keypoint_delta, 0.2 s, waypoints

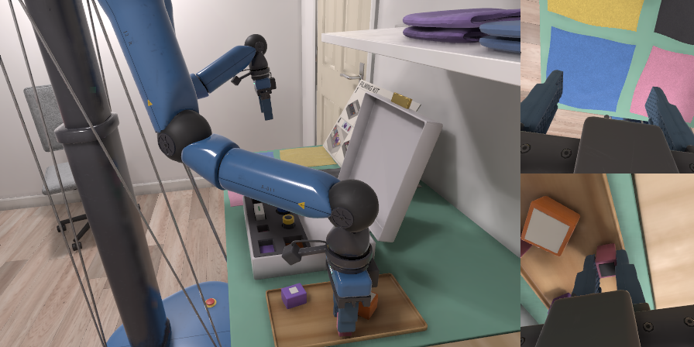R 114 478 415, 0 100 0, 2 0 -100, 21. L 2 315 1169, 10 99 1, 12 0 -99, 94. Base. Camera 517, -3 43 90, 100 6 0

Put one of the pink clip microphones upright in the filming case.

R500494500500501495500501504 B500500500
